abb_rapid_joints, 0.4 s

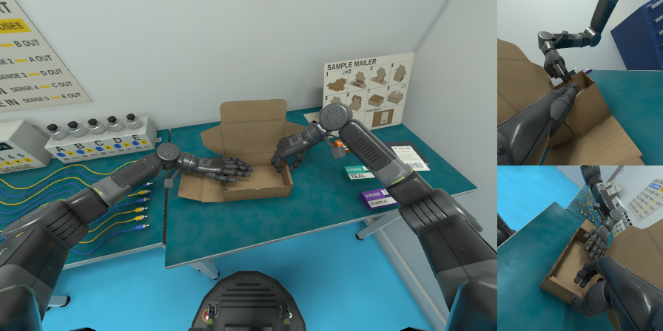R joints 56 34 -46 90 86 -84 -52, 483 -127 81, 0 -2 -100, -5 100 -2, 21, tips 15 30 123, 24 66 125, 6 65 125, -10 40 66, -21 39 59. L joints 53 39 -64 78 126 -58 -77, 463 76 8, -12 -47 -88, -7 88 -46, 29, tips 51 -105 75, 27 -144 97, 4 -154 102, -18 -145 98, -39 -123 85. Torso joints 239. Base. Head 0 47. Camera 116 0 570, 61 0 -79, 0 -100 0
T_ROB_R: MoveAbsJ [56.3,34.5,-46.1,90.2,86.0,-84.3,-51.5], vmax, fine, tool0;
T_ROB_R: g_MoveTo 20.8;
T_ROB_R: Set_thumb [15.0,29.7,123.5];
T_ROB_R: Set_index [23.5,66.1,124.9];
T_ROB_R: Set_middle [6.3,65.0,124.8];
T_ROB_R: Set_ring [-10.0,40.1,66.0];
T_ROB_R: Set_little [-21.1,39.1,59.1];
T_ROB_L: MoveAbsJ [52.6,38.5,-64.2,77.8,125.7,-57.8,-76.9], vmax, fine, tool0;
T_ROB_L: g_MoveTo 28.9;
T_ROB_L: Set_thumb [51.3,-104.7,74.7];
T_ROB_L: Set_index [26.9,-143.6,97.2];
T_ROB_L: Set_middle [4.2,-153.6,101.6];
T_ROB_L: Set_ring [-17.7,-144.7,97.6];
T_ROB_L: Set_little [-39.3,-122.7,84.8];
Set_torso [239.0];
Set_base [0.0,0.0,0.0];
Set_head [0.0,47.0];

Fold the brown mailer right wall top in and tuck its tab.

T_ROB_R: MoveAbsJ [54.4,33.2,-48.6,88.1,82.1,-82.4,-53.1], vmax, fine, tool0;
T_ROB_R: g_MoveTo 6.8;
T_ROB_R: Set_thumb [15.8,34.7,122.4];
T_ROB_R: Set_index [23.4,62.0,123.9];
T_ROB_R: Set_middle [6.3,62.3,123.8];
T_ROB_R: Set_ring [-10.0,39.9,64.2];
T_ROB_R: Set_little [-21.2,39.1,57.0];
T_ROB_L: MoveAbsJ [52.2,38.3,-64.4,77.3,125.7,-57.9,-77.0], vmax, fine, tool0;
T_ROB_L: g_MoveTo 29.7;
T_ROB_L: Set_thumb [52.7,-104.0,74.4];
T_ROB_L: Set_index [26.9,-143.6,96.7];
T_ROB_L: Set_middle [4.3,-153.0,102.3];
T_ROB_L: Set_ring [-17.6,-145.0,97.2];
T_ROB_L: Set_little [-40.3,-123.6,83.4];
Set_base [0.0,-0.1,0.0];
